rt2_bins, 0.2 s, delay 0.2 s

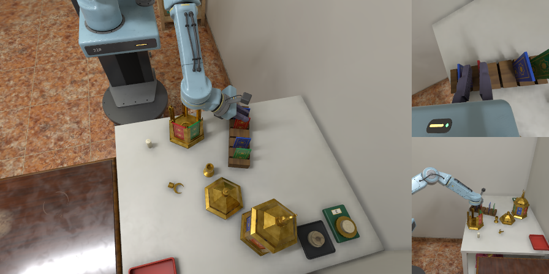R 675 426 104, 25 79 -56, 95 -30 0, 16. Camera 1030 180 707, -45 15 -88, 24 97 5

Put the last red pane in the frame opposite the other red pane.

0 128 128 128 128 128 130 255
